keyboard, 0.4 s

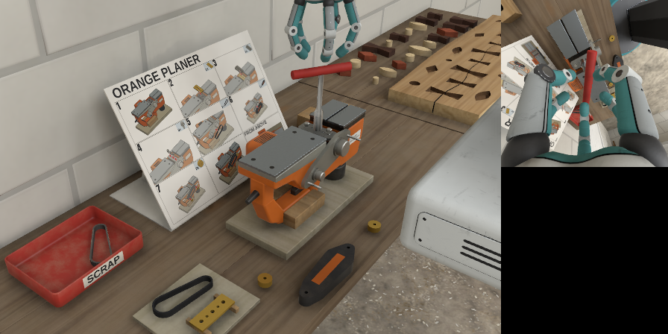R 129 370 972, 2 99 -12, -49 -9 -87, 55, tips 0 -35 147, 33 -11 147, 21 29 147, -21 29 146, -34 -11 147. Base. Camera 698, 0 54 84, 100 0 0

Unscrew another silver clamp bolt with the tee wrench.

> d2 s3 i2 e45 l4 x1
